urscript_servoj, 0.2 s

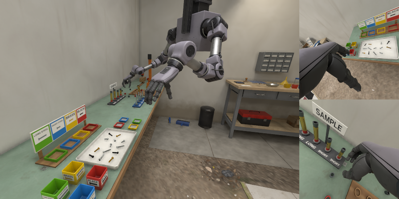R joints -20 47 89 26 -37 47, 382 -573 105, 5 13 -99, 85 -53 -3, 35, tips 15 22 124, 23 71 125, 5 73 125, -11 40 66, -27 37 59. L joints 25 25 91 25 -79 1, 592 425 283, 0 0 -100, -100 0 0, 96, tips 15 12 123, 26 -105 124, 5 -106 125, -16 -106 122, -40 -102 103. Torso joints 647. Base. Camera 907 911 464, -46 -83 -31, -88 48 2
servoj([-0.3499, 0.8128, 1.5613, 0.4593, -0.6491, 0.8209]) # right
rq_move(163) # right
set_thumb([0.015, 0.022, 0.124]) # right
set_index([0.023, 0.071, 0.125]) # right
set_middle([0.005, 0.073, 0.125]) # right
set_ring([-0.011, 0.040, 0.066]) # right
set_little([-0.027, 0.037, 0.059]) # right
servoj([0.4285, 0.4335, 1.5943, 0.4322, -1.3744, 0.0104]) # left
rq_move(0) # left
set_thumb([0.015, 0.012, 0.123]) # left
set_index([0.026, -0.105, 0.124]) # left
set_middle([0.005, -0.106, 0.125]) # left
set_ring([-0.016, -0.106, 0.122]) # left
set_little([-0.040, -0.102, 0.103]) # left
set_torso([0.647])
set_base([0.000, 0.000, 0.0000])

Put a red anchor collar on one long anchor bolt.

servoj([-0.2460, 0.7659, 1.3736, 0.3037, -0.6894, 0.9820]) # right
rq_move(168) # right
set_index([0.023, 0.072, 0.125]) # right
set_middle([0.005, 0.072, 0.125]) # right
set_ring([-0.011, 0.040, 0.065]) # right
set_little([-0.027, 0.038, 0.059]) # right
